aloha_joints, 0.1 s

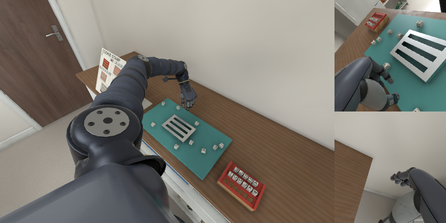R joints 114 52 -75 114 84 -97 61, 486 -199 470, 0 0 -100, 100 0 0, 96, tips 15 -12 123, 21 106 124, 4 106 125, -13 107 122, -28 104 102. L joints 75 61 -104 46 140 -82 -121, 481 506 69, 0 -1 -100, 5 100 -1, 10, tips 15 -29 124, 16 -65 126, 6 -43 74, -10 -40 66, -21 -39 59. Torso joints 820. Base. Head 59 47. Camera 92 68 651, 35 58 -73, 85 -52 0
[1.302, 1.069, -1.817, 0.799, 2.435, -1.434, -2.110, 0.10, 0.015, -0.029, 0.124, 0.016, -0.065, 0.126, 0.006, -0.043, 0.074, -0.010, -0.040, 0.066, -0.021, -0.039, 0.059, 1.983, 0.901, -1.307, 1.983, 1.470, -1.701, 1.058, 1.00, 0.015, -0.012, 0.123, 0.021, 0.106, 0.124, 0.004, 0.106, 0.125, -0.013, 0.107, 0.122, -0.028, 0.104, 0.102, 0.820, 0.000, 0.000, 0.000, 1.025, 0.823]

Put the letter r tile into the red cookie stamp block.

[1.241, 1.064, -1.775, 0.644, 2.479, -1.449, -2.120, 0.10, 0.015, -0.029, 0.124, 0.016, -0.065, 0.126, 0.006, -0.043, 0.075, -0.010, -0.040, 0.065, -0.021, -0.038, 0.059, 1.983, 0.902, -1.307, 1.982, 1.470, -1.701, 1.056, 1.00, 0.015, -0.012, 0.123, 0.021, 0.106, 0.124, 0.004, 0.106, 0.125, -0.013, 0.107, 0.122, -0.028, 0.104, 0.102, 0.820, 0.000, 0.000, 0.000, 1.024, 0.823]
